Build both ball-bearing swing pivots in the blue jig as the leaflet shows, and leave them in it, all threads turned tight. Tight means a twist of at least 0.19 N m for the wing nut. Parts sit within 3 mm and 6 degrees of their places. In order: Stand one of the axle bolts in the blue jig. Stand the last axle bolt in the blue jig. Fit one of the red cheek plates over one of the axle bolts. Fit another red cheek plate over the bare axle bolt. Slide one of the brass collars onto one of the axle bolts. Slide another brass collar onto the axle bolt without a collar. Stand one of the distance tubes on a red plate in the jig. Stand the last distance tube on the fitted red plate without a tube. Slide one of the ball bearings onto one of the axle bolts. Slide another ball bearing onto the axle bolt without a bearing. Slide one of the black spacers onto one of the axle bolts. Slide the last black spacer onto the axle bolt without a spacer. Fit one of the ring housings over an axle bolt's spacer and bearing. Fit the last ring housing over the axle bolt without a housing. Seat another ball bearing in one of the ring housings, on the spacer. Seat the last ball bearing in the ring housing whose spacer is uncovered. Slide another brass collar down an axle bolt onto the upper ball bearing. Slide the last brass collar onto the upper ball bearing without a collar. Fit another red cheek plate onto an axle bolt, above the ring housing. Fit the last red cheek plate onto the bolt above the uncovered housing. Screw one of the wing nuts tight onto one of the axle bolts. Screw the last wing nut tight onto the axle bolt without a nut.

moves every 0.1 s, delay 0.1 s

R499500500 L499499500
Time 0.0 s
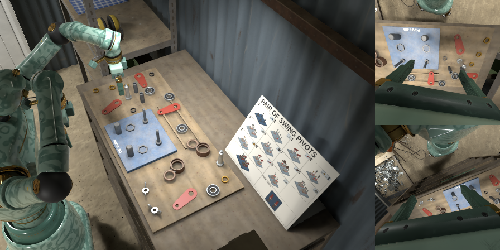C549 R398724437500600500469500595110e409700372 L427747522500600500470500595110e367710558

B501500501
B503498502
R500499500 L500500500 B507496504
B511495507
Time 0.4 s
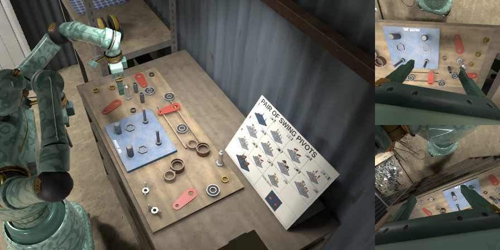C549 R398724437500600500469500595110e410700372 L427747522500600500470500595110e367710558

B514494509
B516492510
B518491512
B520490513
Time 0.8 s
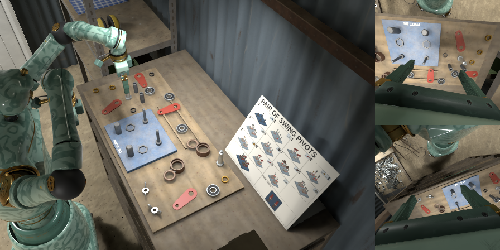C549 R406724439500600500466500594110e418700374 L432747524500600500467500594110e371710559

B522489514
B524488515
B524488515
B523489515
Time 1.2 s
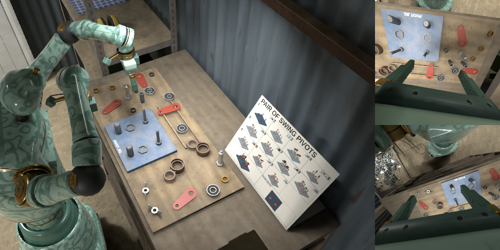C549 R417724441500600500462500593110e431700377 L440747528500600500463500593110e376710560

B523489515
B522489514
B520490512
B518491511
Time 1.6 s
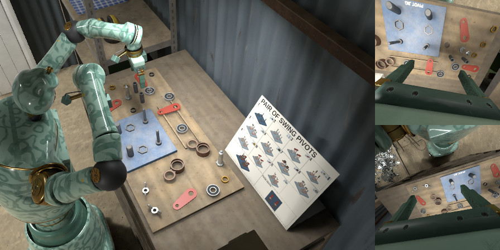C549 R428724444500600500459500591110e445700380 L447747532500600500459500591110e382710561

B515493510
B512495508
B508496505
B505497503
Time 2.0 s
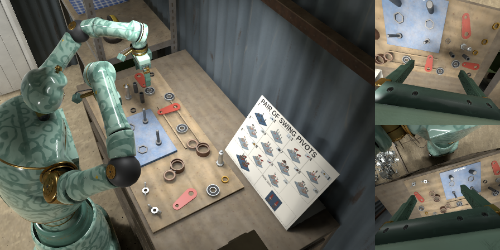C549 R434724446500600500456500590110e454700383 L451747534500600500457500590110e386710562

hold
hold
hold
R506503501500505500460 L498501501500500500460
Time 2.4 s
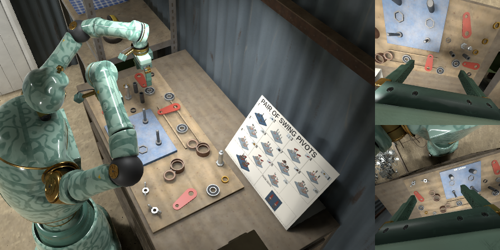C549 R435724446500600500456500590110e456700384 L451747534500600500456500590110e387710562

R515508502500513500460 L497502502500501500460
R528516504501524499460 L494505505500502500460
R539523506502533499460 L491508509500503500463
R547527507502540499500 L487512512500505500500
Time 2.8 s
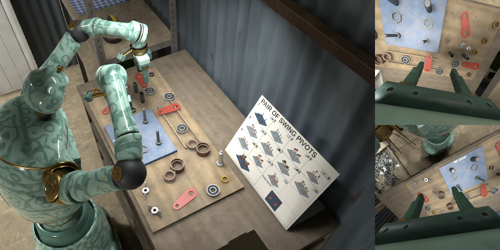C549 R444729448500600501480500598055e458703383 L450749536500600500458500591053e386711563

R551529507502544499500 L485514514500506500500
R553530508503545499500 L483516516500506500500
R554531508503545499500 L481517518500507500500
R554530507503545499500 L480519518500508501500
